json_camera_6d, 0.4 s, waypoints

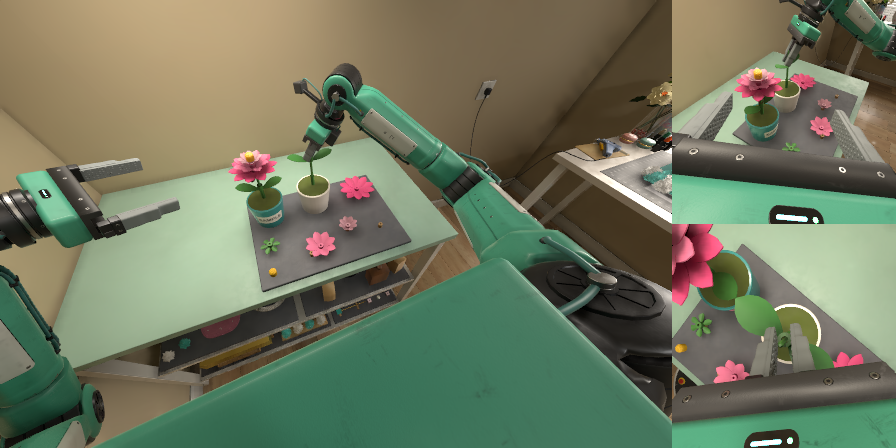R -76 -198 637, -43 43 79, 34 -73 59, 15. L -305 -65 368, 59 -41 69, 75 59 -29, 110. Camera 1400, 0 -61 -79
{"right": {"position": [-0.076, -0.198, 0.637], "rotation": [-0.833, -0.527, -0.168, 0.343, -0.731, 0.589], "gripper": 0.015}, "left": {"position": [-0.305, -0.065, 0.368], "rotation": [0.291, -0.690, -0.663, 0.751, 0.594, -0.289], "gripper": 0.110}}

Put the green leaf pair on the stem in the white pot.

{"right": {"position": [-0.077, -0.194, 0.642], "rotation": [-0.833, -0.527, -0.168, 0.343, -0.731, 0.590], "gripper": 0.009}, "left": {"position": [-0.305, -0.065, 0.367], "rotation": [0.291, -0.689, -0.664, 0.751, 0.595, -0.288], "gripper": 0.110}}
